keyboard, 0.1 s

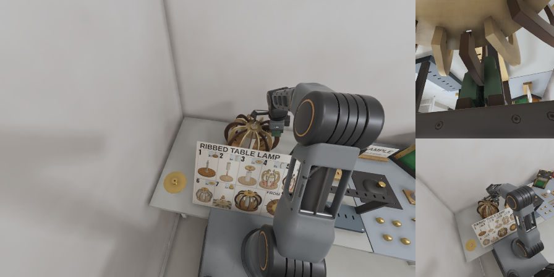R 312 553 465, 26 96 -9, 31 0 95, 5. Base. Camera 737, 0 79 62, 100 0 0

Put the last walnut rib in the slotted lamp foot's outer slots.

> f3 x5
